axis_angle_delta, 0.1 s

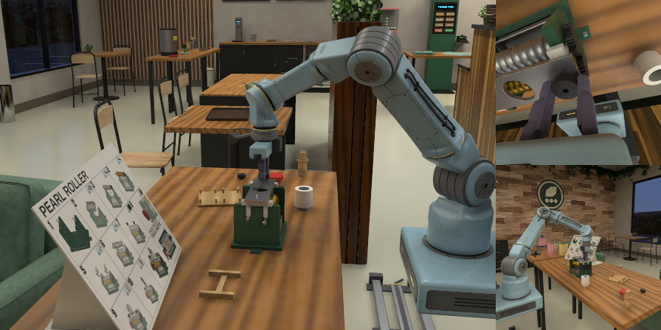R 548 -36 144, -2 1 -100, -12 -99 -1, 27. Base. Camera 399 1298 547, 14 -95 -27, -99 -14 0

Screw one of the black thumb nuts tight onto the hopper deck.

position: -0.7 -0.1 -0.2; rotation: -0.03 0.02 -1.00 28.3; gripper: 0.0
base: 0.0 0.0 0.0
